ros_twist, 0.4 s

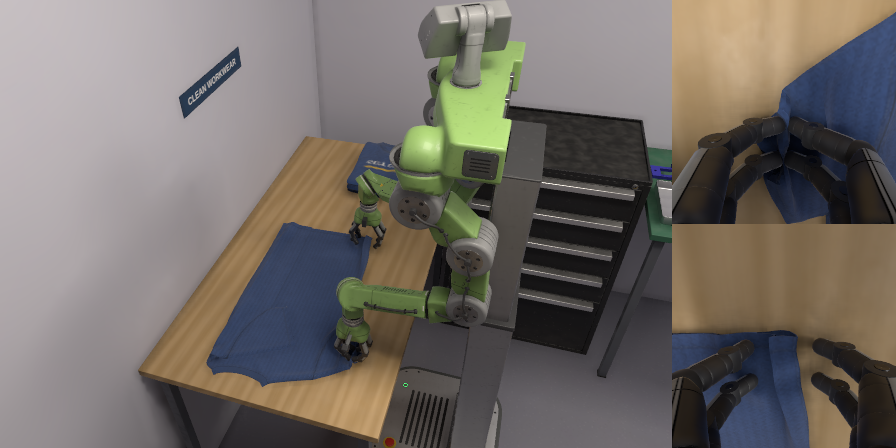R 343 -295 20, 3 0 -100, -100 0 -3, 53, tips 18 -35 147, 18 34 147, -18 35 147, -18 -35 147. L 244 192 13, 0 0 -100, 100 0 0, 0, tips 19 9 143, 18 -6 143, -18 -8 143, -18 7 143. Base. Camera -82 1158 1344, 27 -72 -63, -95 -32 -4

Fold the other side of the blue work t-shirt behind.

right_twist: {linear: {x: -0.001, y: 0.000, z: -0.005}, angular: {x: 0.00, y: 0.00, z: 0.00}}
right_gripper: {position: 0.053}
right_thumb: {thumb_x: 0.000, thumb_y: 0.000, thumb_z: 0.000}
right_index: {index_x: 0.000, index_y: 0.000, index_z: 0.000}
right_middle: {middle_x: 0.000, middle_y: 0.000, middle_z: 0.000}
right_ring: {ring_x: 0.000, ring_y: 0.000, ring_z: 0.000}
left_twist: {linear: {x: 0.000, y: 0.000, z: 0.000}, angular: {x: 0.00, y: 0.00, z: 0.00}}
left_gripper: {position: 0.000}
left_thumb: {thumb_x: 0.000, thumb_y: 0.000, thumb_z: 0.000}
left_index: {index_x: 0.000, index_y: 0.000, index_z: 0.000}
left_middle: {middle_x: 0.000, middle_y: 0.000, middle_z: 0.000}
left_ring: {ring_x: 0.000, ring_y: 0.000, ring_z: 0.000}
cmd_vel: {linear: {x: 0.000, y: 0.000}, angular: {z: 0.000}}
